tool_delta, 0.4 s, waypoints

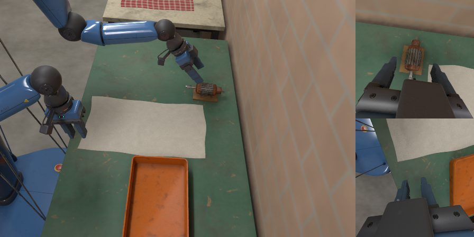R -241 795 642, 20 98 5, 98 -20 -5, 28. L 151 814 989, 64 77 -5, -8 1 -100, 78. Camera 1708, 6 74 67, 100 -8 0

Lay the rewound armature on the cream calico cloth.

R498495528 L482500522
